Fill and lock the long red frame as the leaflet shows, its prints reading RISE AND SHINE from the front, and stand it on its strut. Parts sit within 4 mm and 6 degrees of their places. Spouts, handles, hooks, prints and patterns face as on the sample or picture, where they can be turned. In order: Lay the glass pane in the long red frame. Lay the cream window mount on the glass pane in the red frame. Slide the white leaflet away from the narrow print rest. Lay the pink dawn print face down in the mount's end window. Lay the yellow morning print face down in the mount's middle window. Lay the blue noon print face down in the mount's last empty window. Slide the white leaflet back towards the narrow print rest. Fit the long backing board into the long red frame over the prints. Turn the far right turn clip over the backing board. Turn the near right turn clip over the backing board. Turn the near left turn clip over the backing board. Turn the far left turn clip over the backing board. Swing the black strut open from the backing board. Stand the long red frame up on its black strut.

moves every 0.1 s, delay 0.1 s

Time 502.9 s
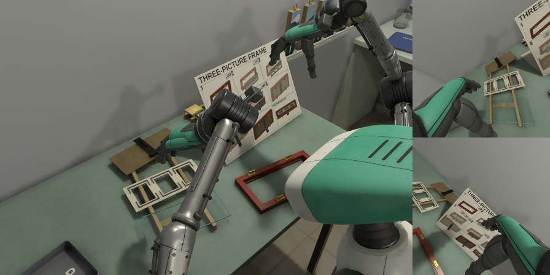C540 R559610457500600500420500561096t515488623i521606624m504606625r487607622l472604602e635623450 L494628384500600500580500440096t515512623i521394624m504394625r487393622l472396602e488612293

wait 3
R500501500e504497499 L500501500e500497498
Re507495499 Le501494497
Re508494499 Le501491496
R500501500e508494498 Le501492496
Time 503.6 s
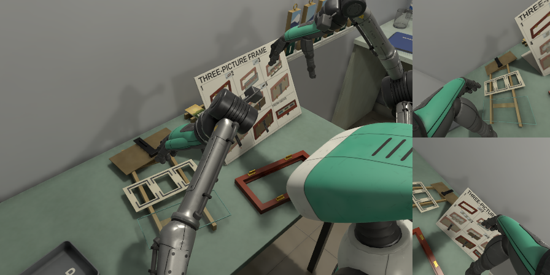C540 R559610457500600500420500561096t515488623i521606624m504606625r487607622l472604602e637622450 L494628384500600500580500440096t515512623i521394624m504394625r487393622l472396602e488610292

Re510491497 Le502490495
Re511491497 L499502500e502489495
R500500500e512489497 Le503486494
Re512488497 Le503485494
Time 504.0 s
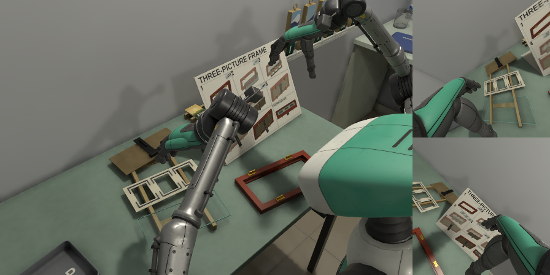C540 R559610457500600500420500561096t515488623i521606624m504606625r487607622l472604602e641617448 L494629384500600500580500440096t515512623i521394624m504394625r487393622l472396602e489605290

Re513486496 L500501500e503484494
Re514484495 Le504483494
Re513484495 Le504483495
Re513484495 Le504483495
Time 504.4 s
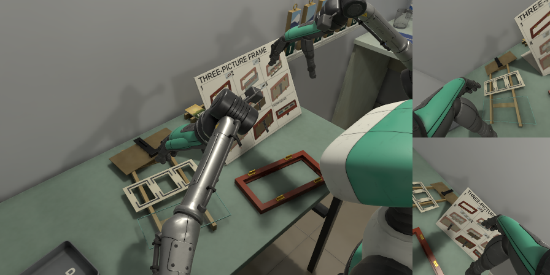C540 R559610457501600500420500560096t515488623i521606624m504606625r487607622l472604602e647611446 L494629384500600500580500440096t515512623i521394624m504394625r487393622l472396602e491597287

Re512483495 Le504483496
R500500500e511483495 Le504483496
Re511483495 Le504483497
Re510483495 L500500500e504484497
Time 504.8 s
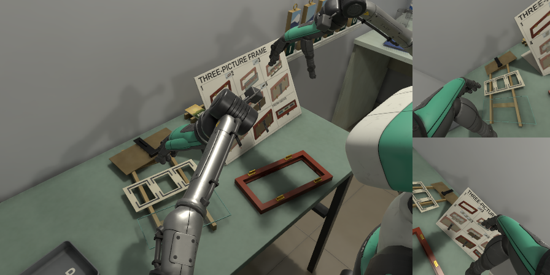C540 R559610457501600500420500560096t515488623i521606624m504606625r487607622l472604602e652603444 L494629384500600500580500440096t515512623i521394624m504394625r487393622l472396602e493590285

Re509485496 Le503485498
Re509484496 Le503485498
Re510481495 Le504482498
Re509480495 L501500499e504481498
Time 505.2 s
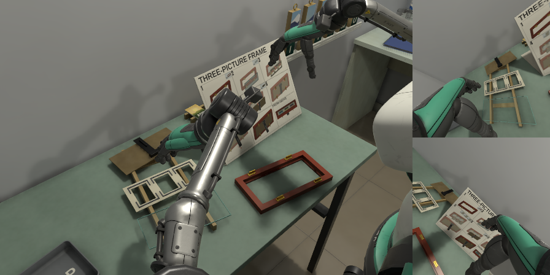C540 R559610457501600500420500560096t515488623i521606624m504606625r487607622l472604602e656596442 L494629384500600500580500440096t515512623i521394624m504394625r487393622l472396602e494582284

R500500500e508480495 Le504482499
Re508480495 Le504483499
R500500500e507483496 L500500500e503485500
Re506483496 Le503485500
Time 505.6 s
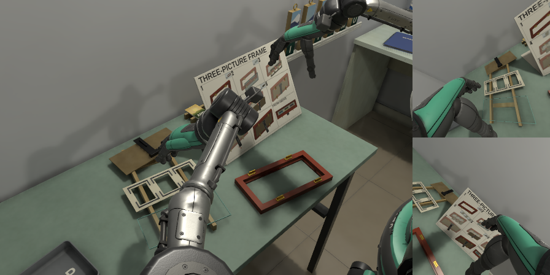C540 R559611457501600500420500560096t515488623i521606624m504606625r487607622l472604602e659587440 L494629384500600500580500440096t515512623i521394624m504394625r487393622l472396602e496575284

R500499500e505484497 L500498500e503486500
Re504487498 Le502489500
R500499500e503490498
Re503490498 Le502492500
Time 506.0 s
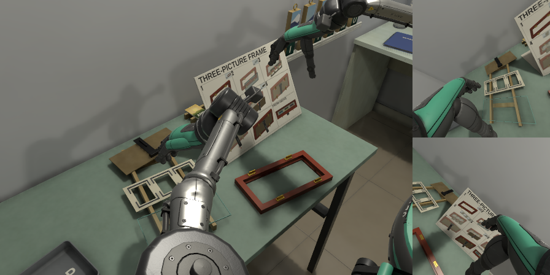C540 R559610457501600500420500560096t515488623i521606624m504606625r487607622l472604602e661581439 L494628384500600500580500440096t515512623i521394624m504394625r487393622l472396602e497570284

R500499500e502493499 Le501493500
Re502495499 L500497500
hold
hold
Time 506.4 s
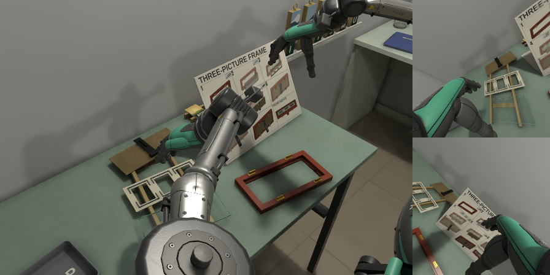C540 R559610457501600500420500560096t515488623i521606624m504606625r487607622l472604602e662579439 L494629384500600500580500440096t515512623i521394624m504394625r487393622l472396602e497568285

hold
hold
hold
hold
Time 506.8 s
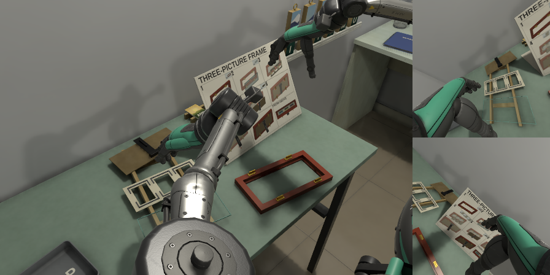C540 R559610457500600500420500560096t515488623i521606624m504606625r487607622l472604602e662579439 L494629384500600500580500440096t515512623i521394624m504394625r487393622l472396602e497568284

hold
R498500498498501501500
R496502495495502503500
R493504491492503505500
R490506488489504506500
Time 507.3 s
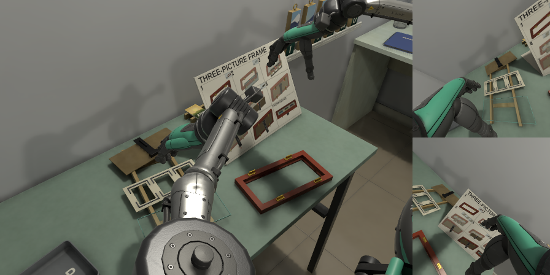C540 R557611455496600493422501563096t515488623i521606624m504606625r487607622l472604602e662579439 L494628384500600500580500440096t515512623i521394624m504394625r487393622l472396602e497568284

R487507484485505508500
R485508481482507510500
R483508479478509511500
R481506477474511511500
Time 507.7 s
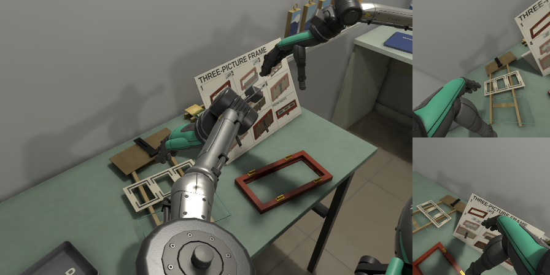C540 R550615446480593468428508569096t515488623i521606624m504606625r487607622l472604602e661581439 L494628384500600500580500440096t515512623i521394624m504394625r487393622l472396602e497568284

R480504476470513511500e498509501 Le499500500
R480502477466515512500e499511500
R480500479463517511500e501511500
R480497483459520511500e499509500
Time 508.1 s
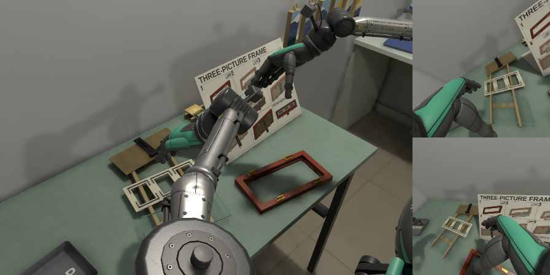C540 R540615435456563436441533574096t515488623i521606624m504606625r487607622l472604602e660585439 L494628384500600500580500440096t515512623i521394624m504394625r487393622l472396602e497568284

R481496488455522510500e502511499
R482494495452524509500e502512499
R484495503449526507500e502512499
R487497513446527506500e504512498
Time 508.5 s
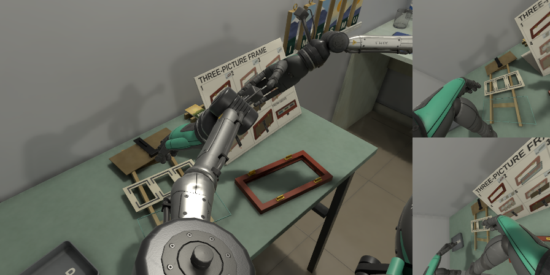C540 R530611432425505434458574553096t515488623i521606624m504606625r487607622l472604602e661590439 L494628384500600500580500440096t515512623i521394624m504394625r487393622l472396602e497568284

R491502522444528505500e503511498
R495505528443529505500e505511497
R495487521444525508500e503509498
R494465509446518512500
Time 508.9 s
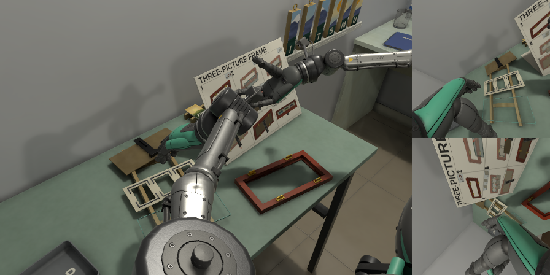C540 R526607444410459487459591495096t515488623i521606624m504606625r487607622l472604602e662594438 L494628384500600500580500440096t515512623i521394624m504394625r487393622l472396602e498568284

R495459504447514513500
R498464505447513511500 L500499500
R500473505446512509500
R502481505446511508500
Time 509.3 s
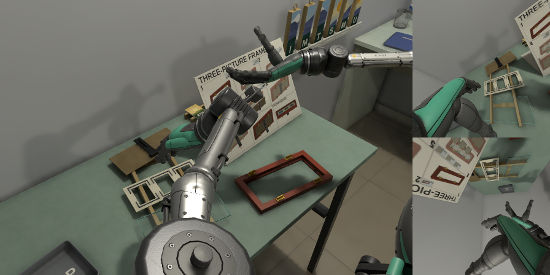C540 R526592449421457544439555443096t515488623i521606624m504606625r487607622l472604602e662595438 L494628384500600500580500440096t515512623i521394624m504394625r487393622l472396602e497568285

R502481514445513509500e495509501
R502479525443518510500e489514502
R505485527442520510500e485516502
R509493521443519509500e485514502
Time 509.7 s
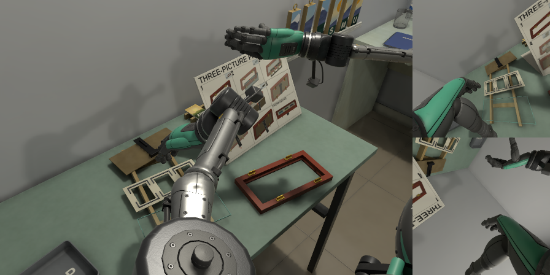C540 R528586459441503581419490442096t515488623i521606624m504606625r487607622l472604602e658600439 L494628384500600500580500440096t515512623i521394624m504394625r487393622l472396602e498568285

R511503512445517506500e486514502
R515517509448517502500e490513500
R521534511453519498500e496512498
R525544510458520494500e500511497
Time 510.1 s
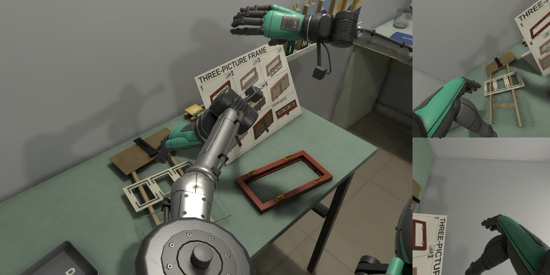C540 R536596464462562568410457490096t515488623i521606624m504606625r487607622l472604602e654605439 L494628384500600500580500440096t515512623i521394624m504394625r487393622l472396602e497568285

R526544505462519493500e500510497
R526538500466519493500e500509497
R525534496470517492500e500509497
R523527493474515492500e500507498
